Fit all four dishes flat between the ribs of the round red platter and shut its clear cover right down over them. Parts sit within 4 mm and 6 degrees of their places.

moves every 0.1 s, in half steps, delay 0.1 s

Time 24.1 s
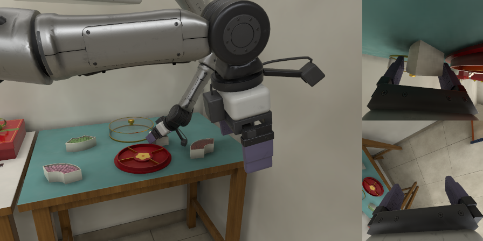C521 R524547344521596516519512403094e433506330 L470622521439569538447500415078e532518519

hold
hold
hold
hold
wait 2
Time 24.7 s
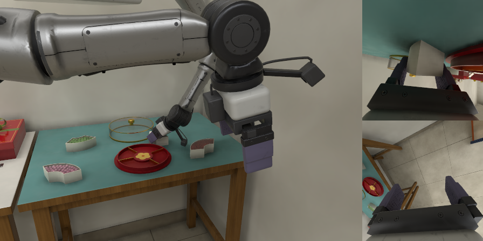C521 R524547344521596516519512403094e433506330 L470622521439569539447501415062e532518519

hold
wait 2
L503480499
L507458499498500499500
L516442499496496496500
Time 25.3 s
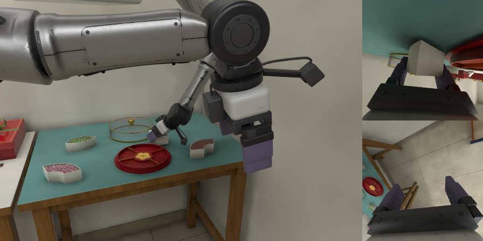C521 R524547344521596516519512403094e433506330 L470620520439569538447500415062e533517520

L519436498494492490500
L521450502488488483500
L523472507486484475500
L524488514486482473500
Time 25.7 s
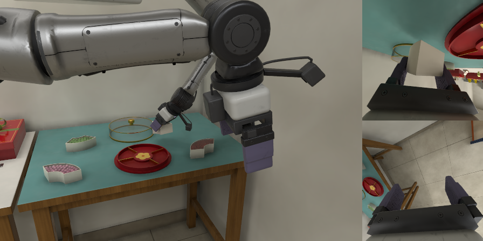C521 R525547344521596516519512403094e433506330 L474609520443576531452500413062e539505528

L526496515487480471500
L528502516487480471500
L527504518488482470500
L527504518489482468500
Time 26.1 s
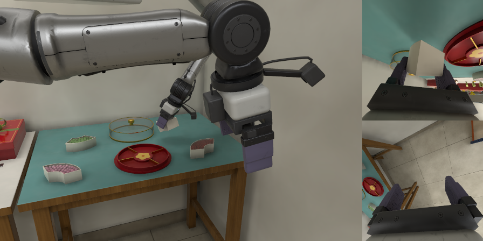C521 R524547344521596516519512403094e433506330 L480608524459590514466500406061e536498539

L529502519491482469500
L529502519491482469500
L529502519491482469500
L529502519494482468500
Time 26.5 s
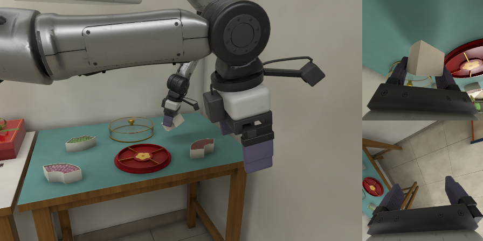C521 R524547344521596516519512403094e433506330 L485608527478597505478500403061e530493549

L530502520496480467500
L529502519496480467500
L528502520496482467500
L528502520498482468500
